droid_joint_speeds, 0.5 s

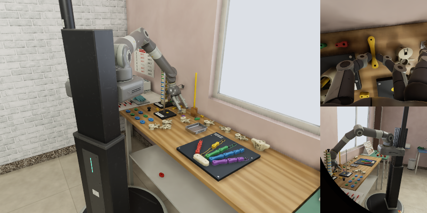R joints -23 75 -28 74 23 38 102, 733 22 26, 13 -15 -98, -55 -83 6, 9, tips 0 -17 176, 30 122 159, 0 15 178, -30 122 159. Torso joints 876. Base. Camera -665 -705 644, 78 50 -37, 54 -84 0

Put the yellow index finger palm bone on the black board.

[-0.01, -0.04, -0.01, 0.03, -0.01, 0.01, -0.01, 1.00, 0.000, 0.000, 0.000, 0.000, -0.011, 0.008, 0.000, 0.000, 0.000, 0.000, -0.009, 0.007, 0.000, 0.000, 0.000, 0.000]
